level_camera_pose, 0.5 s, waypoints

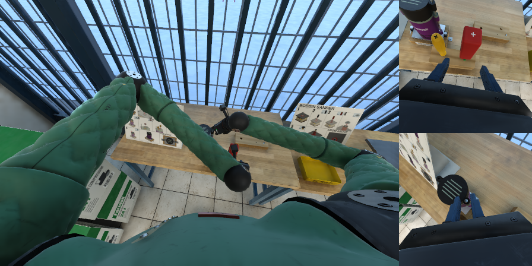R 81 587 490, -41 77 49, 76 0 65, 23. L 157 593 285, 16 74 65, 97 0 -24, 72. Base. Head -8 52. Camera 800, 0 79 61, 100 0 0
R520647372459577549576500565023 L539648321516574565597500476072 B500500500 E500500

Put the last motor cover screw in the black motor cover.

R544645372458576549576500565024 L539648321515575564597500476072
